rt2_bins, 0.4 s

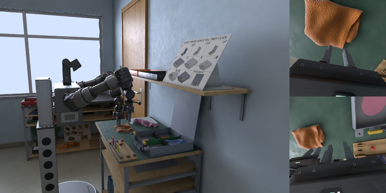R 471 -204 922, 0 11 -99, -2 -99 -11, 34. L 432 -61 844, 0 10 -100, -5 -99 -10, 35. Base. Camera -53 -1699 1381, 40 90 -17, 91 -40 1

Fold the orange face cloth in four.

0 128 128 128 128 128 128 176 126 123 120 129 128 128 175 128 128 128
